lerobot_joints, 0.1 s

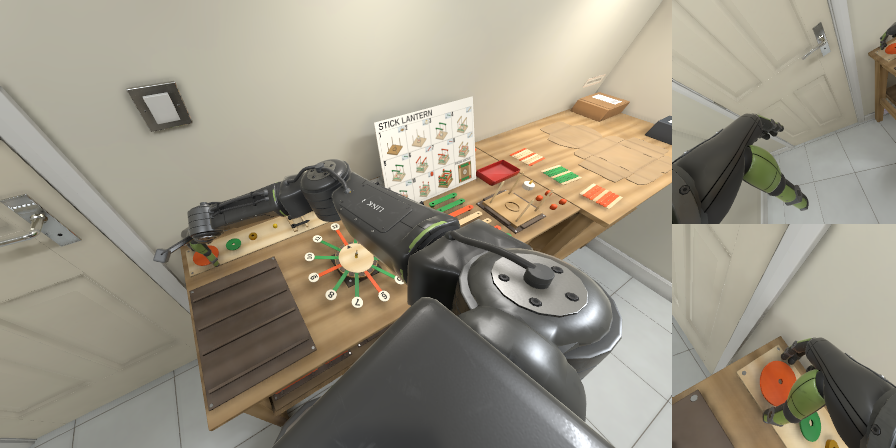R joints 76 13 -104 59 52 -42 58, 642 -39 16, 2 0 -100, 98 20 2, 80, tips 15 -1 125, 24 94 125, 6 94 125, -10 40 66, -22 39 59. L joints -24 73 69 114 86 -100 8, 325 494 344, 0 0 -100, -100 0 0, 96, tips 15 12 123, 21 -106 124, 4 -106 125, -13 -107 122, -28 -104 102. Torso joints 446. Base. Head -41 48. Camera 82 -49 607, 50 -44 -74, -66 -75 0
{"right_j1.pos": 76.0, "right_j2.pos": 12.8, "right_j3.pos": -103.7, "right_j4.pos": 59.4, "right_j5.pos": 52.2, "right_j6.pos": -41.9, "right_j7.pos": 57.7, "right_grip.pos": 83, "right_thumb_x.pos": 14.9, "right_thumb_y.pos": -0.9, "right_thumb_z.pos": 124.6, "right_index_x.pos": 23.9, "right_index_y.pos": 94.1, "right_index_z.pos": 125.3, "right_middle_x.pos": 6.5, "right_middle_y.pos": 94.2, "right_middle_z.pos": 125.0, "right_ring_x.pos": -9.9, "right_ring_y.pos": 40.3, "right_ring_z.pos": 66.2, "right_little_x.pos": -21.5, "right_little_y.pos": 39.2, "right_little_z.pos": 59.5, "left_j1.pos": -24.2, "left_j2.pos": 73.3, "left_j3.pos": 69.4, "left_j4.pos": 113.8, "left_j5.pos": 85.6, "left_j6.pos": -99.8, "left_j7.pos": 8.2, "left_grip.pos": 100, "left_thumb_x.pos": 15.0, "left_thumb_y.pos": 12.0, "left_thumb_z.pos": 123.1, "left_index_x.pos": 21.1, "left_index_y.pos": -105.6, "left_index_z.pos": 124.2, "left_middle_x.pos": 4.0, "left_middle_y.pos": -106.2, "left_middle_z.pos": 125.3, "left_ring_x.pos": -12.6, "left_ring_y.pos": -106.9, "left_ring_z.pos": 121.5, "left_little_x.pos": -28.2, "left_little_y.pos": -104.4, "left_little_z.pos": 102.2, "t1.pos": 445.8, "forward.pos": 0.0, "left.pos": 0.0, "turn_left.pos": 0.0, "pan.pos": -41.1, "tilt.pos": 47.9}

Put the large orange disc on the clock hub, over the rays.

{"right_j1.pos": 76.0, "right_j2.pos": 12.8, "right_j3.pos": -103.7, "right_j4.pos": 59.5, "right_j5.pos": 52.2, "right_j6.pos": -41.9, "right_j7.pos": 57.7, "right_grip.pos": 77, "right_thumb_x.pos": 14.9, "right_thumb_y.pos": 4.1, "right_thumb_z.pos": 124.6, "right_index_x.pos": 23.9, "right_index_y.pos": 89.1, "right_index_z.pos": 125.3, "right_middle_x.pos": 6.5, "right_middle_y.pos": 89.2, "right_middle_z.pos": 125.0, "right_ring_x.pos": -9.9, "right_ring_y.pos": 40.3, "right_ring_z.pos": 66.3, "right_little_x.pos": -21.3, "right_little_y.pos": 39.2, "right_little_z.pos": 59.8, "left_j1.pos": -24.2, "left_j2.pos": 73.3, "left_j3.pos": 69.4, "left_j4.pos": 113.9, "left_j5.pos": 85.6, "left_j6.pos": -99.8, "left_j7.pos": 8.2, "left_grip.pos": 100, "left_thumb_x.pos": 15.0, "left_thumb_y.pos": 12.0, "left_thumb_z.pos": 123.1, "left_index_x.pos": 21.1, "left_index_y.pos": -105.6, "left_index_z.pos": 124.2, "left_middle_x.pos": 4.0, "left_middle_y.pos": -106.2, "left_middle_z.pos": 125.3, "left_ring_x.pos": -12.6, "left_ring_y.pos": -106.9, "left_ring_z.pos": 121.5, "left_little_x.pos": -28.2, "left_little_y.pos": -104.4, "left_little_z.pos": 102.2, "t1.pos": 445.8, "forward.pos": 0.0, "left.pos": 0.0, "turn_left.pos": 0.0, "pan.pos": -41.0, "tilt.pos": 47.9}
